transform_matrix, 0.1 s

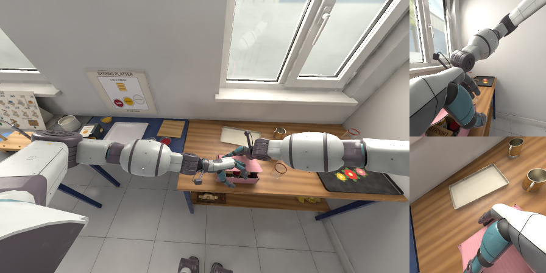R 611 -51 99, -6 76 -64, 66 -46 -60, 119, tips 21 -14 152, 30 128 154, 6 132 155. L 423 -90 183, -19 -65 -74, -61 67 -43, 50, tips 21 -23 154, 30 -93 154, 6 -93 155. Base. Head 11 48. Camera 124 14 802, 65 12 -75, 18 -98 0
right matrix: 0.749 0.660 -0.057 0.611 0.459 -0.456 0.762 -0.051 0.477 -0.597 -0.645 0.099; gripper: 0.119; thumb: 0.021 -0.014 0.152; index: 0.030 0.128 0.154; middle: 0.006 0.132 0.155
left matrix: -0.772 -0.607 -0.185 0.423 -0.367 0.665 -0.650 -0.090 0.518 -0.434 -0.737 0.183; gripper: 0.050; thumb: 0.021 -0.023 0.154; index: 0.030 -0.093 0.154; middle: 0.006 -0.093 0.155
base: 0.000 0.000 0.000
head: 0.184 0.844

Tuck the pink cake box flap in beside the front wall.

right matrix: 0.755 0.653 -0.058 0.609 0.455 -0.458 0.764 -0.051 0.473 -0.603 -0.643 0.099; index: 0.030 0.130 0.154; middle: 0.005 0.130 0.155
left matrix: -0.781 -0.600 -0.173 0.420 -0.369 0.666 -0.648 -0.089 0.504 -0.443 -0.742 0.165; middle: 0.006 -0.092 0.154
